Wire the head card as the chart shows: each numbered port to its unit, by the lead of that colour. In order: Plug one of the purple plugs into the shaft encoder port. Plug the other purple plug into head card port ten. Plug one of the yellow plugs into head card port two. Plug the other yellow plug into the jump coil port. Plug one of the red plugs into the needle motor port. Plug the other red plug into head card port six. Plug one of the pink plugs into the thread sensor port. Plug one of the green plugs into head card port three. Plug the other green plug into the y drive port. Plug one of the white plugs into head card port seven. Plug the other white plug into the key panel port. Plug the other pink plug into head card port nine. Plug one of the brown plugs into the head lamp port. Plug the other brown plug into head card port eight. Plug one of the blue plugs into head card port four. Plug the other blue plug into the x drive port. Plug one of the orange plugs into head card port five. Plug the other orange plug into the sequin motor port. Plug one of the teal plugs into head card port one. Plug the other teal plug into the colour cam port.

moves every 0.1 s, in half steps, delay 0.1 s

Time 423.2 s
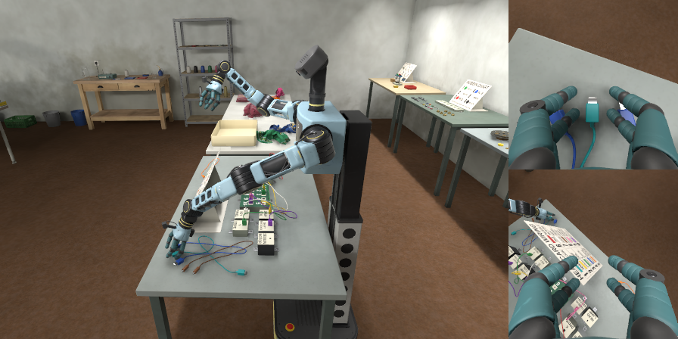C526 R438600652458582462433500574040t519472631i519528631m481528631r481472631e519605668 L410719508452586485470500596043t519529631i519471631m481472631r481528631e493626489

L504486498500502500500t500499500
L505470497i500501500
L505440497t500499500
L505424497e485438467
L504434498e490450476
L504460498
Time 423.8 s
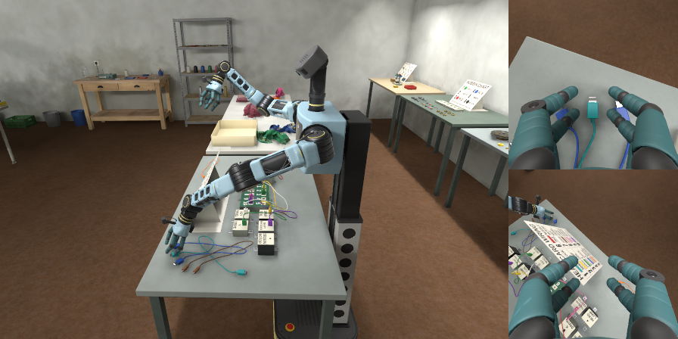C526 R438600652458582462433500574040t519472631i519528631m481528631r481472631e519605668 L410712508452586486471500596041t519528631i519471631m481472631r481528631e491620484

hold
hold
hold
hold
hold
L510496485497488504500t500497499i500504499m500504499r500496499
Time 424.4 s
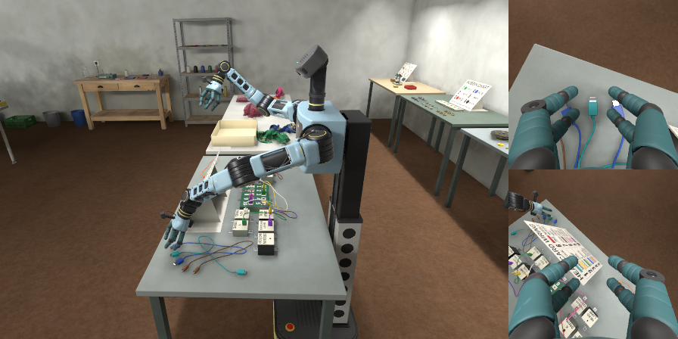C526 R438600652458582462433500574040t519472631i519528631m481528631r481472631e519605668 L410707508452587486471500596041t519528631i519471631m481472631r481528631e491616482

L519496472497474508500t500487497i500518495m500519495r500481495
L530494453493456513500t500497499i500505499m500505499r500495499
L538492439490444516500t500487497i500519495m500519494r500480494e506506481
L543490432489434517500t500504502i500494503m500494503r500506503e506512486
L546492428487430518500
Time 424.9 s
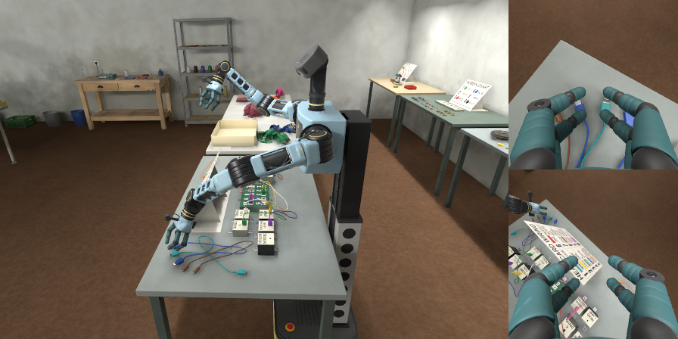C526 R438600652458582462433500574040t519472631i519528631m481528631r481472631e519605668 L414706501451582471449500586017t519518629i519485628m481486628r481514628e491615480

L546490428484430517500r500511503
L545492431483432516500i500495501m500494501
L539492441483440511500
L532494454487450509500
L523496470489468506500
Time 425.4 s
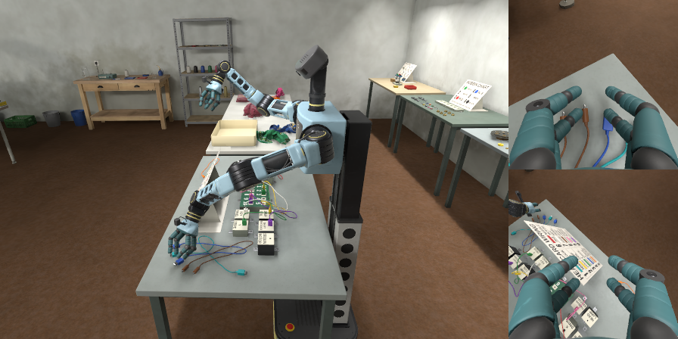C526 R438600652458582462433500574040t519472631i519528631m481528631r481472631e519605668 L423704487463573443416500554032t519524631i519476631m481476631r481524631e492617479

hold
hold
hold
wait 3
L501500497
hold
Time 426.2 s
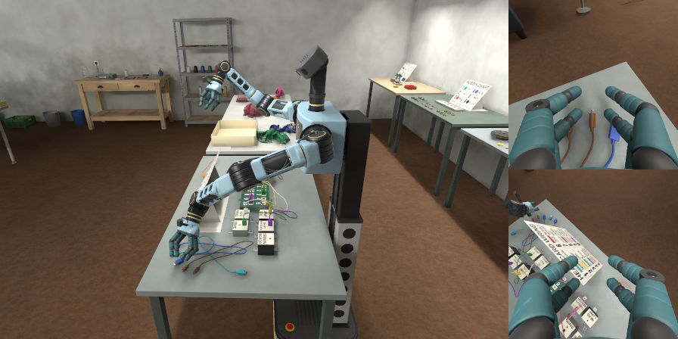C526 R438600652458582462433500574040t519472631i519528631m481528631r481472631e519605668 L425704484468570437411500545032t519524631i519476631m481476631r481524631e492619481

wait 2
L503522496
L504544495502500499500
L504562495
L505566497
L504556498
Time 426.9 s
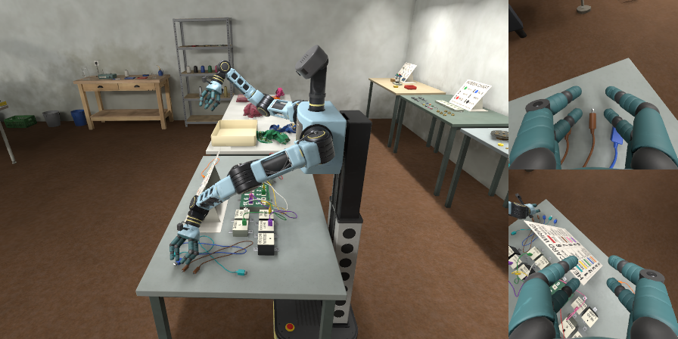C526 R438600652458582462433500574040t519472631i519528631m481528631r481472631e519605668 L425710483468571437411501545032t519524631i519476631m481476631r481524631e492623484

L504542500
L504528500
L504518498
hold
Lt500495500i500505500m500505500r500496500
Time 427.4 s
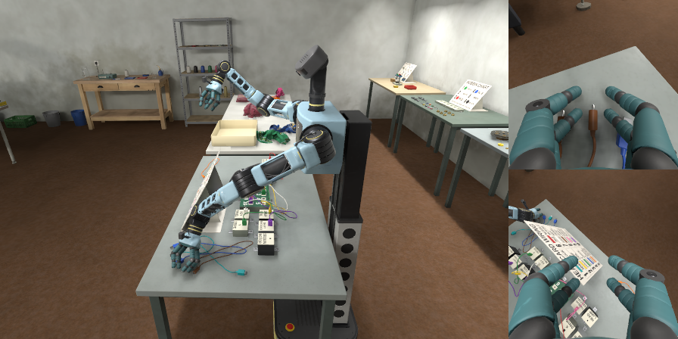C526 R438600652458582462433500574040t519472631i519528631m481528631r481472631e519605668 L425719483469571437411501545032t519524631i519476631m481476631r481524631e494630489

hold
Lt500495500r500496500
Lt500495500i500505500m500505500r500496500
Lt500495500i500505500m500505500r500495500
Lt500495500m500505500
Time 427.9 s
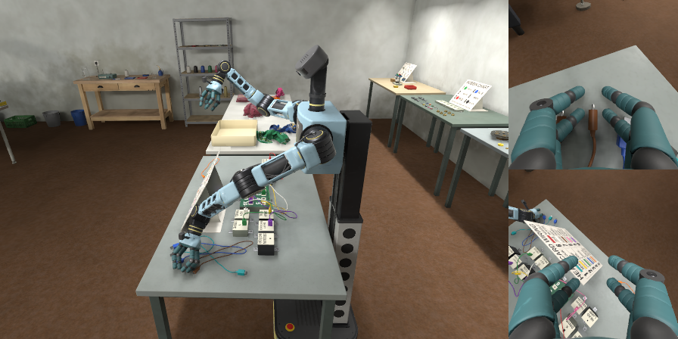C526 R438600652458582462433500574040t519472631i519528631m481528631r481472631e519605668 L425719484468571437411500545021t519519631i519481631m481480631r481521631e494630490

Lt500495500i500505500m500505500r500495500
Lt500495500i500505500m500505500r500495500
Lt500495500i500505500m500505500r500495500
Lt500495500i500505500m500505500r500495500
Lt500495500i500505500m500506500r500495500
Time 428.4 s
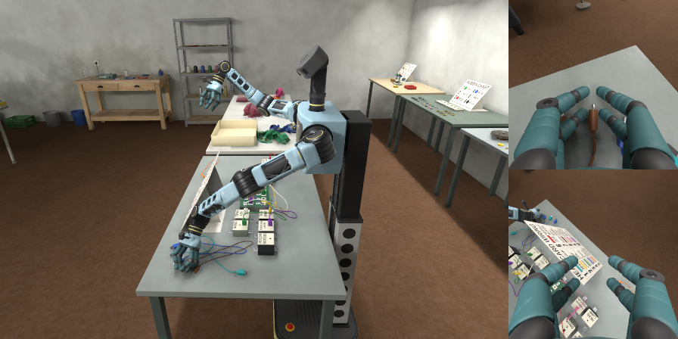C526 R438600652458582462433500574040t519472631i519528631m481528631r481472631e519605668 L425719484468571437411500545007t519511631i519488631m481485631r481516631e494630490

Lt500495500i500505500m500506500r500495500
Lt500502500i500499500m500504499
L501502497m500505499r500495499
Lr500494499
Li500499500m500506498
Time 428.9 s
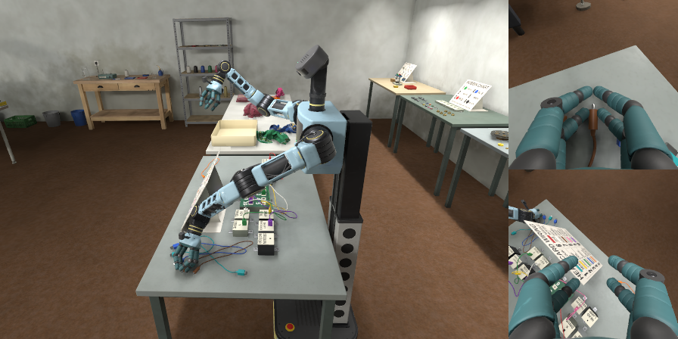C526 R438600652458582462433500574040t519472631i519528631m481528631r481472631e519605668 L425719484468571437411500545001t519508631i519491631m481487632r481513632e494630490

Lm500507498r500493498
L503498496
L503490496m500508497r500493498
L503472496m500509497r500492498
L501448497r500492497
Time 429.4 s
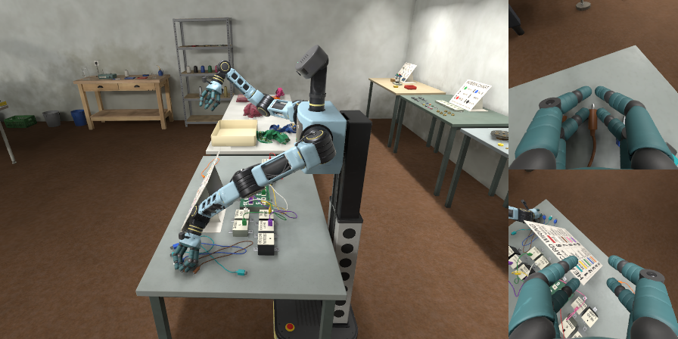C526 R438600652458582462433500574040t519472631i519528631m481528631r481472631e519605668 L425719484468571437411500545004t519510631i519490631m481487632r481512632e494630489

L504418498m500510496r500491497
L506396499500498500500m500510496r500491496
L518384504500488500500m500511496r500490496
L533386512500474500500
L555396523500456500500m500512495r500490495
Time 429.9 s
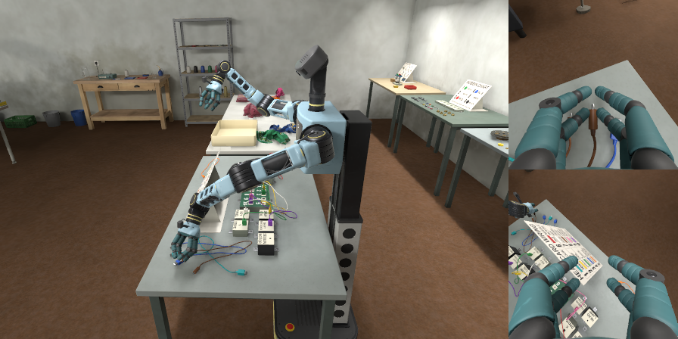C526 R438600652458582462433500574040t519472631i519528631m481528631r481472631e519605668 L426703484468571437411500545004t519510631i519490631m481487632r481512632e492618480

L573408532499442498500r500489495
L586416539499434498500m500513495
L593422539499432498500r500488495
L599428529499434498500m500513494e496476502
L609438518499440498500m500514494r500487495e498460492
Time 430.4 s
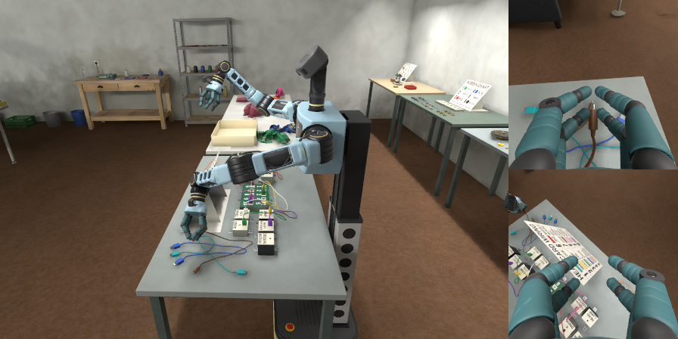C526 R438600652458582462433500574040t519472631i519528631m481528631r481472631e519605668 L440684490492571430400499510004t519510631i519490631m481488632r481512632e491610478

L615446505498446496500e501448481
Re496500497 L621452498498452496500m500514494r500486494e505438475
L622456492498454496500m500515494e512442467
L622458492498454496500e515444465
L621460491500454496500m500516493r500485493e521456458
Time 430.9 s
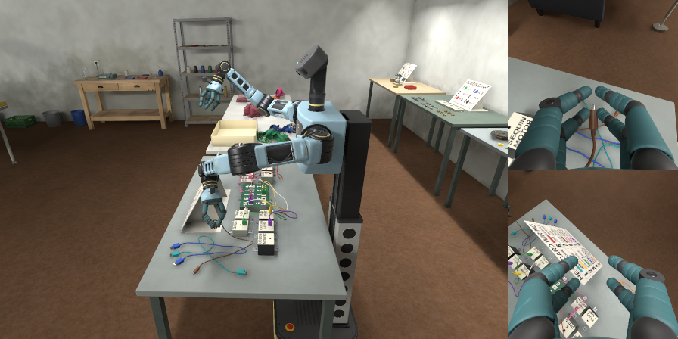C526 R438600652458582462433500574040t519472631i519528631m481528631r481472631e519605668 L463673493518571432403499474004t519510631i519490631m481488632r481512632e492600473

L622460492501454497500
L623466490501454497500r500484493
L623478485499454498500
L620504475500456496500m500517492r500483493
L614530467500456496500
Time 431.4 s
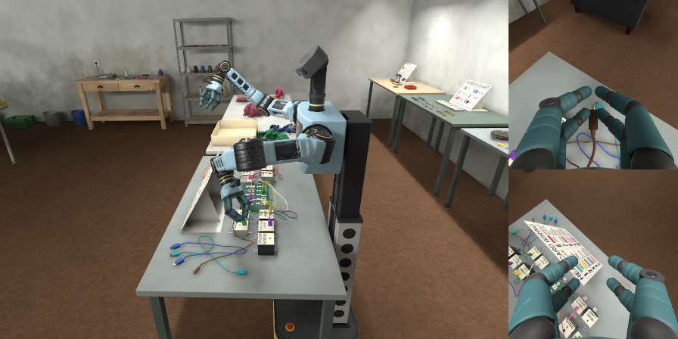C526 R438600652458582462433500574040t519472631i519528631m481528631r481472631e519605668 L488666491537572441416499446004t519510631i519490631m481488632r481512632e498593461

L609550463500456496500r500483492
L606558460499456498500m500518492r500482492
L603562460499458498500
L603562460500460500500m500518491r500481491
L603562460502460499500m500519491
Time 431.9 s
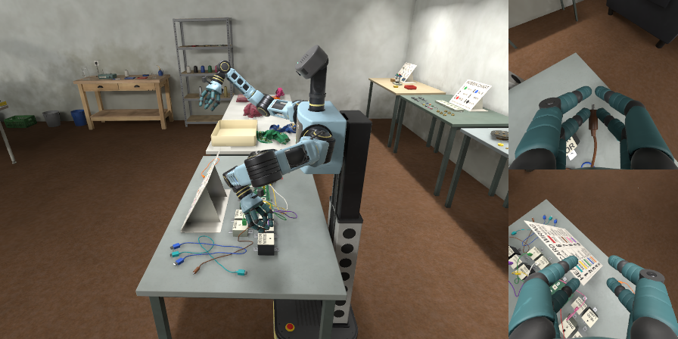C526 R438600652458582462433500574040t519472631i519528631m481528631r481472631e519605668 L510675485554571454436500424004t519510631i519490631m481488632r481512632e508599448

L604562461502460499500e585542438
L604560461502464499500r500480491e597550440
L606556460500472500500m500520491e601546447
L607552458500482500500m500520490r500479490e597532456
L605550459e585524469
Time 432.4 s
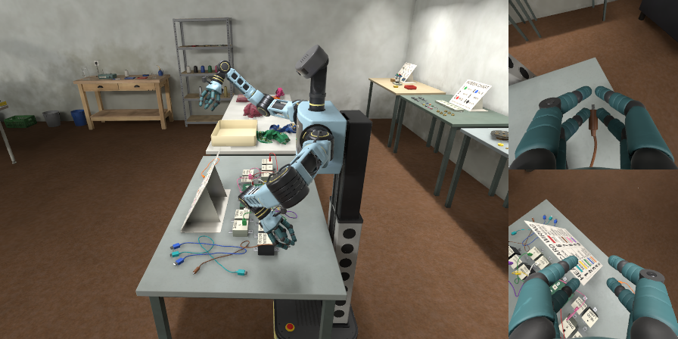C526 R438600652458582462433500574040t519472631i519528631m481528631r481472631e519605668 L532688477564571471458501409004t519510631i519490631m481488632r481512632e525607436

L594562464e560520480
L578576473m500521490r500479490e527526495
L552596482r500478490
L527606491m500521489r500478489
L508600498m500522489e463556528
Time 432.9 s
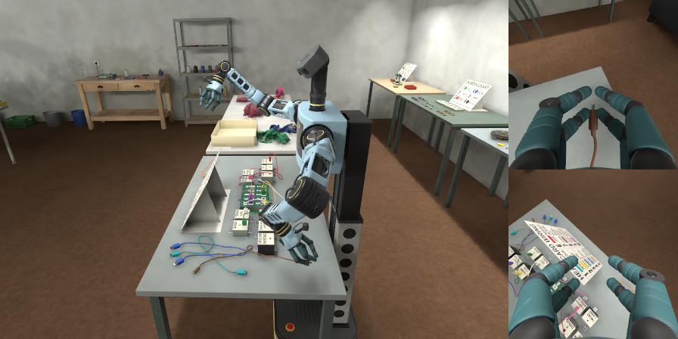C526 R438600652458582462433500574040t519472631i519528631m481528631r481472631e519605668 L550702470566570473461501408004t519510631i519490631m481489632r481512632e535613432

L502584499r500477489
L501556502r500477488
L503534501m500523489
Lm500523488
Lr500476488
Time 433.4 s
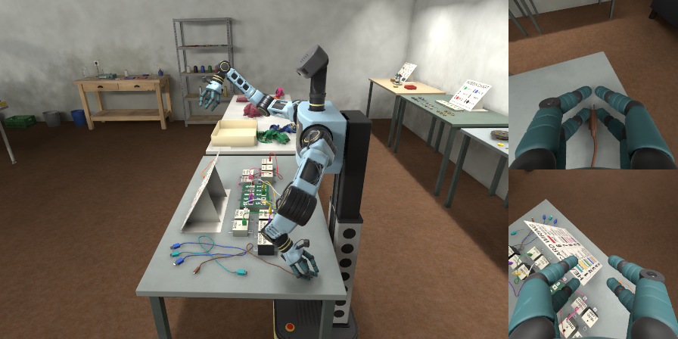C526 R438600652458583462433500574040t519472631i519528631m481528631r481472631e519605668 L551718470566570473461501408004t519510631i519490631m481489632r481512632e529622437

hold
Lm500524488r500476487
Lr500475487
Lm500524487
Lm500525487
Lr500475486
Lt500505500i500495500m500521488r500479487
Lt500515500i500485500m500509491r500490491
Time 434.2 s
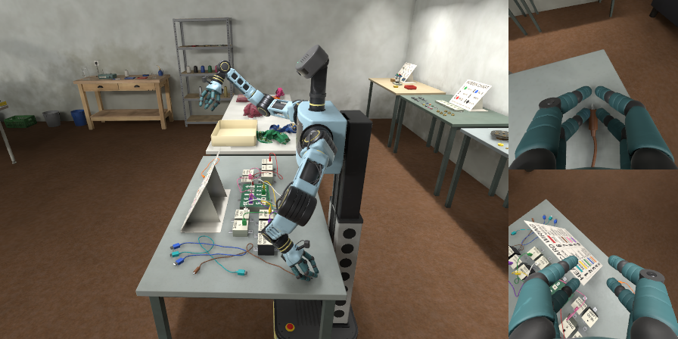C526 R438600652458582462433500574040t519472631i519528631m481528631r481472631e519605668 L551719470565571473461501408004t519510631i519490631m481489632r481511632e529622437

Lm500507491r500493491
Lm500504492r500495492
Lm500503495r500497495
Lm500501498r500499498
Lm500499500r500501500
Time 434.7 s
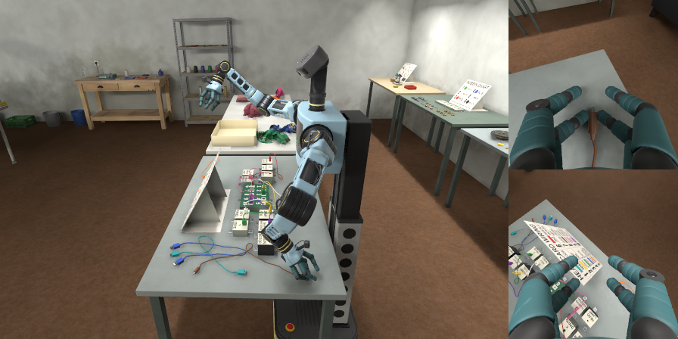C526 R438600652458582462433500574040t519472631i519528631m481528631r481472631e519605668 L551719470565571473461501408033t519525631i519476631m481487626r481512626e529622437

Lm500497501r500503501
Lm500495502r500505502
Lm500493503r500508503
Lm500492504r500509504
Lm500493504r500508504
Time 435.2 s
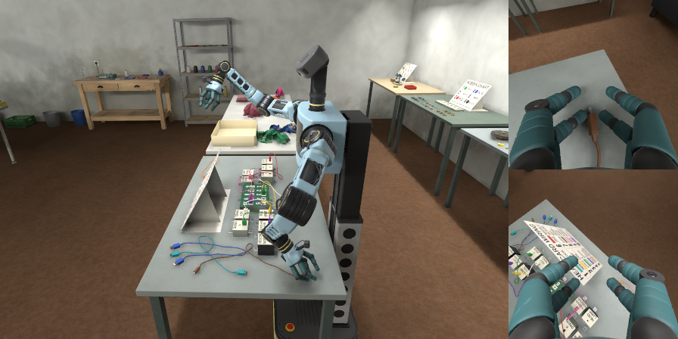C526 R438600652458582462433500574040t519472631i519528631m481528631r481472631e519605668 L551719470565571473461501408034t519525631i519475631m481482628r481517627e529622437

Lm500495502
Lm500497501
Lr500501500
L500500500
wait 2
L502486499498500501500
L502470499
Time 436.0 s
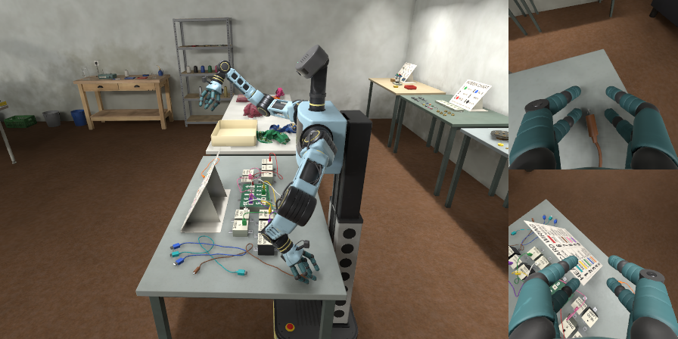C526 R438600652458582462433500574040t519472631i519528631m481528631r481472631e519605668 L550719470565571473461501408034t519525631i519475631m481475631r481525631e529622437

L502442499
L502424499
L502436499
L503462501
hold
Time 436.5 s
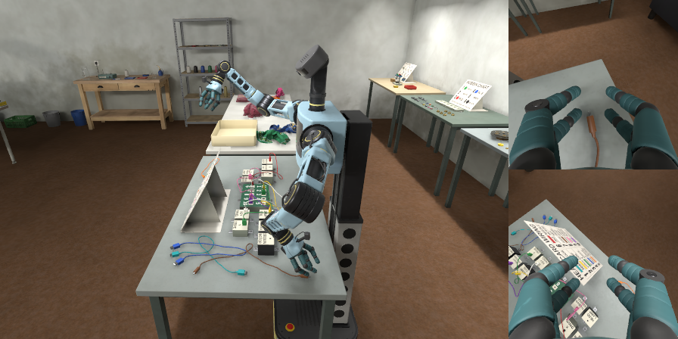C526 R438600652458582462433500574040t519472631i519528631m481528631r481472631e519605668 L550708470565571473461500408034t519525631i519475631m481475631r481525631e535616433

hold
hold
hold
L477490503499510498500
L447478510500524500500
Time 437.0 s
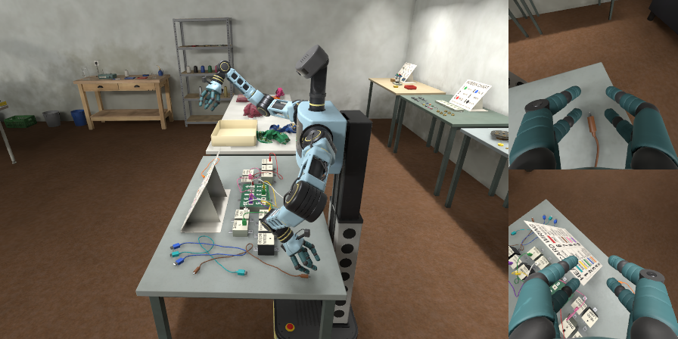C526 R438600652458582462433500574040t519472631i519528631m481528631r481472631e519605668 L550707470565571472461500408034t519525631i519475631m481475631r481525631e535616433

L406464518500540500500
L378456525500554500500e416508542
L359452529500562500500
L349454531498566501500
L347462531498568501500
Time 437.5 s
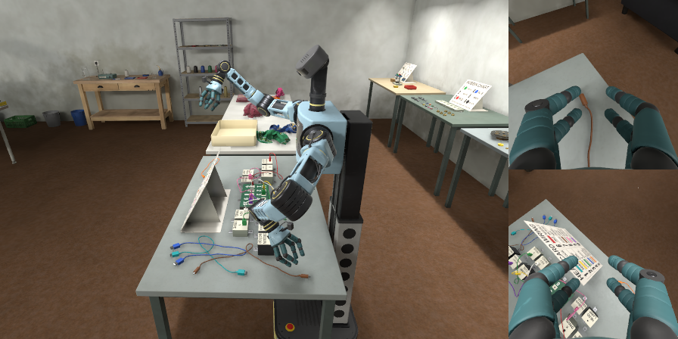C526 R438600652458583462433500574040t519472631i519528631m481528631r481472631e519605668 L532700473555571456438500422034t519525631i519475631m481475631r481525631e523617439

L345472531497570499500
L343482532500570500500
L341490533500570500500
L340494534500570500500e433486578
L340496534500572500500
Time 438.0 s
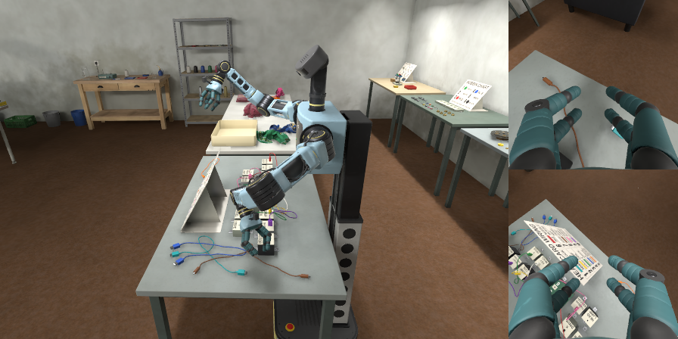C526 R438600652458583462433500574040t519472631i519528631m481528631r481472631e519605668 L499695479530570435409501459034t519525631i519475631m481475631r481525631e506617452

L339496532501572502500
L340496532501572502500
L340500532502572504500
L340506532502572504500
L340518532502572504500
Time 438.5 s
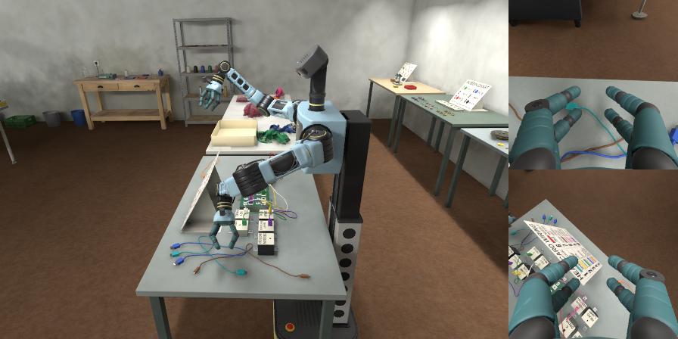C526 R438600652458582462433500574040t519472631i519528631m481528631r481472631e519605668 L465694485497570429400502506034t519525631i519475631m481475631r481525631e496614466

L342528531502572504500
L345538531501572502500
L351542530501570502500
L369538526502562504500
L396532521502550504500
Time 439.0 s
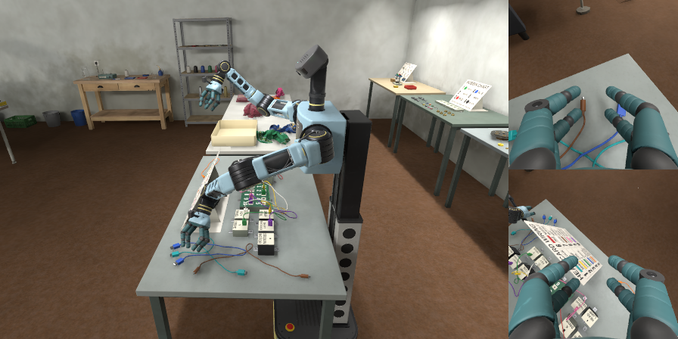C526 R438600652458582462433500574040t519472631i519528631m481528631r481472631e519605668 L432700492465571439414502552034t519525631i519475631m481475631r481525631e492616478

L434520512502534504500
hold
hold
hold
hold
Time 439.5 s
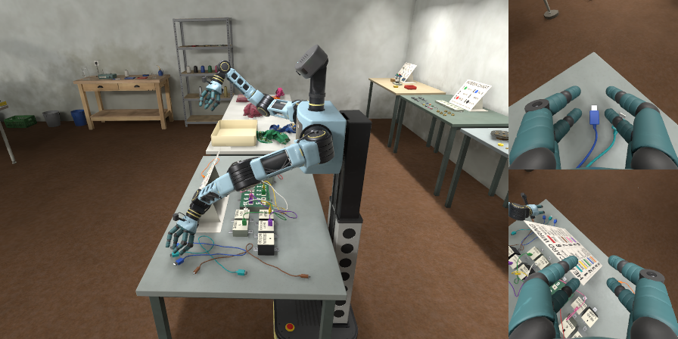C526 R438600652458582462433500574040t519472631i519528631m481528631r481472631e519605668 L418705495452571448428501569034t519525631i519475631m481475631r481525631e491620483

hold
hold
L503520501501496502500t500498500i500502500m500501500r500499500
L504542503501494502500t500499500i500501500
L504560503501494502500
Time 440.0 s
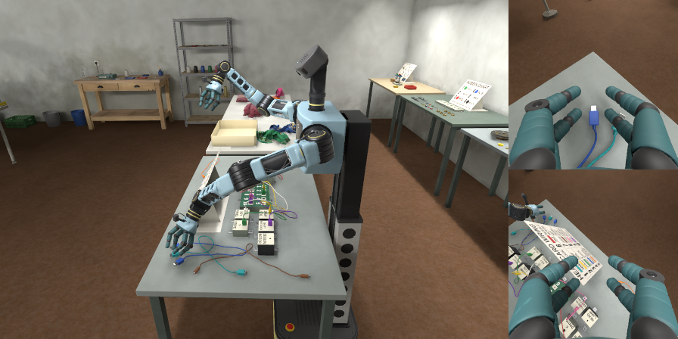C526 R438600652458582462433500574040t519472631i519528631m481528631r481472631e519605668 L418706495451571449428501569032t519524631i519476631m481475631r481525631e492620483

L504562503501496502500
L503554501
L504542500
L504528498
L504518498
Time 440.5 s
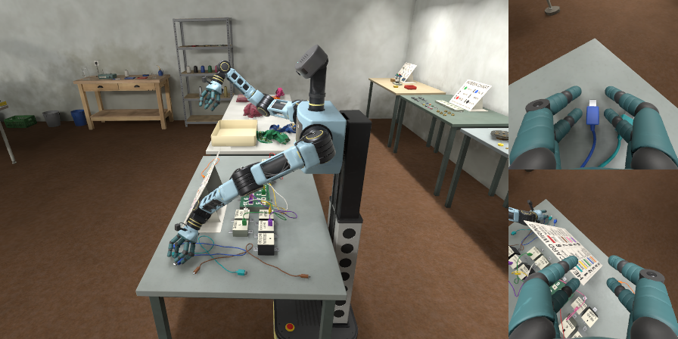C526 R438600652458582462433500574040t519472631i519528631m481528631r481472631e519605668 L418717496452570447426500567032t519524631i519476631m481476631r481524631e494629491

hold
L504504498
hold
Lt500494500i500505500m500505500r500495500
hold
Lt500494500i500505500
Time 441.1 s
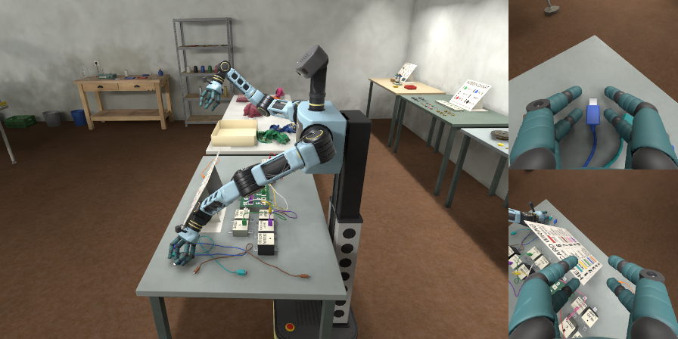C526 R438600652458582462433500574040t519472631i519528631m481528631r481472631e519605668 L418719496452570448426500567027t519521631i519478631m481477631r481523631e495631493

Lt500494500i500505500m500505500r500495500
Lt500494500i500505500m500505500r500495500
Lt500494500i500505500m500505500
Lt500494500i500505500m500505500r500495500
Lt500494500i500505500m500506500r500495500
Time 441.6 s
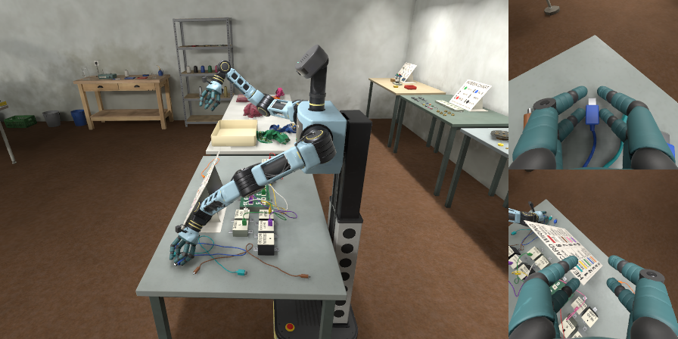C526 R438600652458582462433500574040t519472631i519528631m481528631r481472631e519605668 L418719496452570447426500567011t519512631i519485631m481481631r481516631e495631493

Lt500494500i500505500m500503500r500500501
L502502499t500495500i500505500m500501500r500501500
Li500505500m500501499
Li500505500
Lt500505499i500499500m500509499r500494499
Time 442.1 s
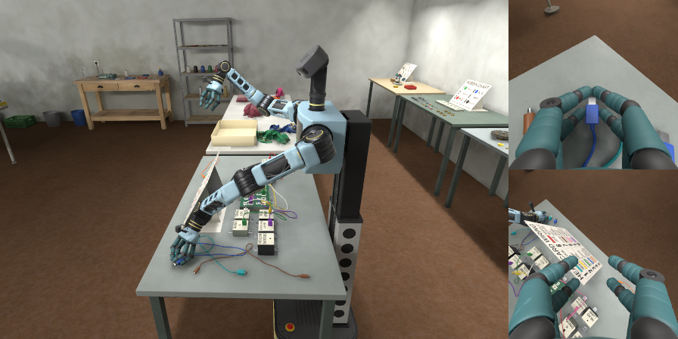C526 R438600652458582462433500574040t519472631i519528631m481528631r481472631e519605668 L418719496452570447426500567000t519505632i519491631m481481632r481516631e495631493

Lt500505499m500511499r500493499
Lm500513499r500492499
L502498499t500502500m500513498r500492499
L501490497m500514497r500491498
L501472497m500515496r500490498
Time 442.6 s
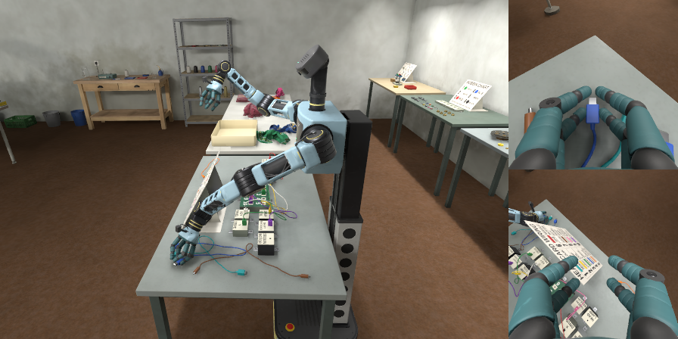C526 R438600652458582462433500574040t519472631i519528631m481528631r481472631e519605668 L418719496452570448426500567004t519510631i519490631m481484633r481516633e495631493

L503450496m500515495r500488497
L514422493m500515495r500487496e481434447
L531406486500498500500m500515494r500485495
L556408473500496500500m500516494r500484494
L579422461499492498500m500516493r500483493
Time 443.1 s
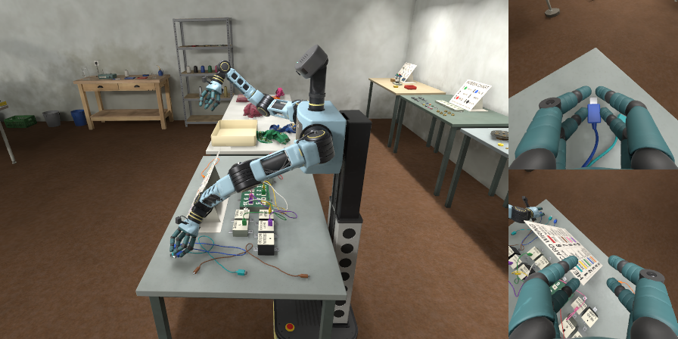C526 R438600652458582462433500574040t519472631i519528631m481528631r481472631e519605668 L420706495452570448426499567005t519510631i519490631m481486633r481517634e492622485

L594436455499490498500m500517492r500482492
L602442453499490498500r500481492
L605444454500488500500m500518491r500480491
L606444456500488500500m500519491r500480491
L607448455499486498500r500479490
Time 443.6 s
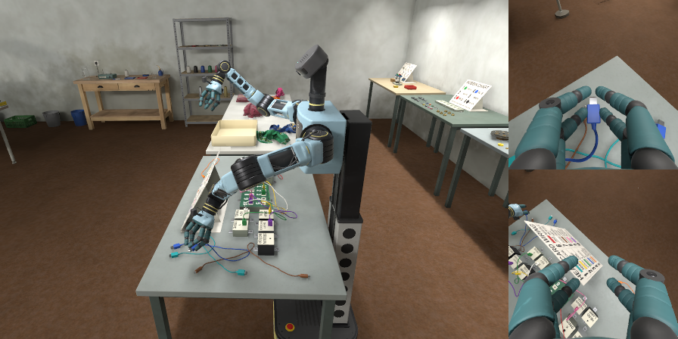C526 R438600652458582462433500574040t519472631i519528631m481528631r481472631e519605668 L439693487454570446423499563005t519510631i519490631m481485633r481516633e495609466

L605458454499486498500m500521490r500478490
L583498447r500478490e532490454
L556542439499492498500m500522489r500477489
L532582436m500523489r500476489
L518600439m500524488r500476488
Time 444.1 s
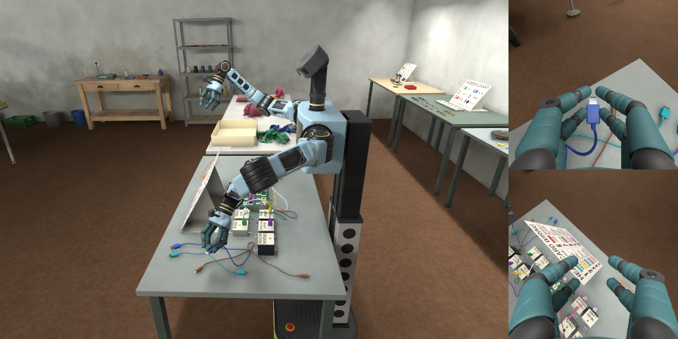C526 R438600652458582462433500574040t519472631i519528631m481528631r481472631e519605668 L456691477458571443418499558005t519510631i519490631m481485632r481515632e503605453

L511610451m500525488r500475488
L507612467m500525487r500474487
L506600481m500526487
L504582491m500527486r500473486
L504554498r500472486
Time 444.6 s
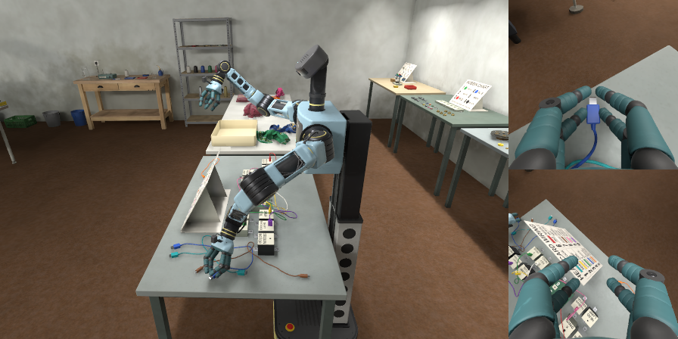C526 R438600652458583462433500574040t519472631i519528631m481528631r481472631e519605668 L458713469460571442418500557005t519510631i519490631m481485632r481515632e503616455

L503532501m500528485r500471485
L503514501m500529485
Lm500530484r500470484
Lr500470483
Lm500531483r500469483
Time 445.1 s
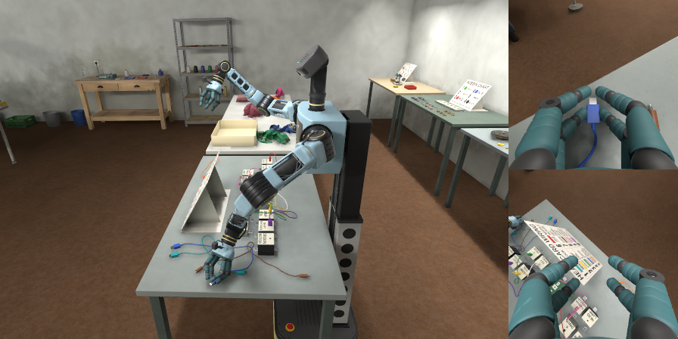C526 R438600652458582462433500574040t519472631i519528631m481528631r481472631e519605668 L458719468459571442418500557005t519510631i519490631m481485632r481515632e503620458

Lr500468482
Lm500532482
Lm500533482r500467481
Lm500534481
Lt500513500i500487500m500522485r500478485
Lt500518500i500482500m500515487r500485487
Lm500513488r500487488
L502500499t500508500m500511490r500489490
Lm500509493r500492493
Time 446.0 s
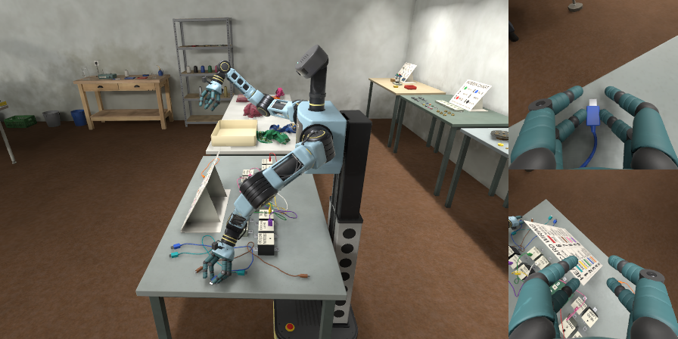C526 R438600652458582462433500574040t519472631i519528631m481528631r481472631e519605668 L458719469459571442418500557034t519526631i519476632m481484628r481515628e503620458

Lm500507496r500494496
Lm500505498r500496498
Lm500503500r500498500
Lm500500501r500499501
Lm500498502r500501502
